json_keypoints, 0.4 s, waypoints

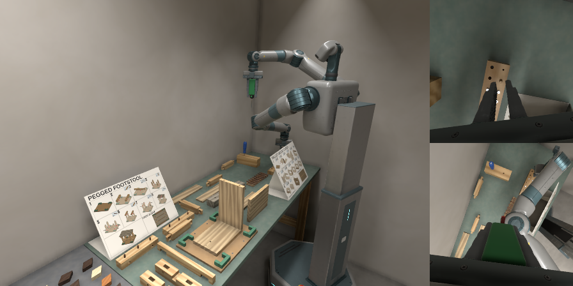R 526 168 617, 0 -1 -100, -82 -57 1, 42. L 480 -160 89, 0 0 -100, -76 -65 0, 20. Base. Camera -779 1351 823, 79 -53 -31, -55 -83 1
{"right": {"points": [526.3, 168.7, 736.9, 551.7, 185.2, 616.7, 500.8, 150.1, 617.0]}, "left": {"points": [480.1, -159.6, 208.6, 464.9, -172.6, 88.6, 495.1, -146.6, 88.5]}, "base": [0.0, 0.0, 0.000]}

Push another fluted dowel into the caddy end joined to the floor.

{"right": {"points": [526.1, 168.4, 737.9, 547.3, 182.0, 617.8, 504.8, 152.8, 618.1]}, "left": {"points": [479.2, -156.1, 167.2, 465.0, -169.2, 47.1, 494.9, -142.9, 47.3]}, "base": [0.1, -0.2, 0.000]}
